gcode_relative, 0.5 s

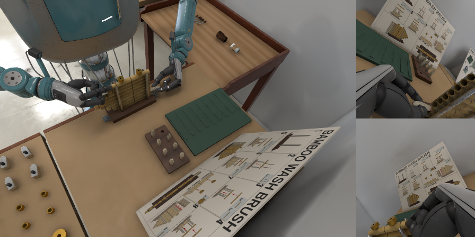R 339 -64 134, 9 97 -24, 99 -6 10, 0, tips 21 44 80, 17 47 124, 6 43 75. L 340 107 39, 0 -98 -19, -98 -4 19, 0, tips 15 -36 124, 17 -57 125, 7 -45 63. Base. Camera 745 -163 586, -39 39 -84, 60 80 9

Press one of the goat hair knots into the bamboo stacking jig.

T1 M100 (index) -0.6 1.1 0.7
T2 G91 G1 X-0.3 Y-7.6 Z-0.1
T2 M100 (thumb) 0.3 -2.5 -2.0
T2 M100 (index) 0.9 2.9 -2.9
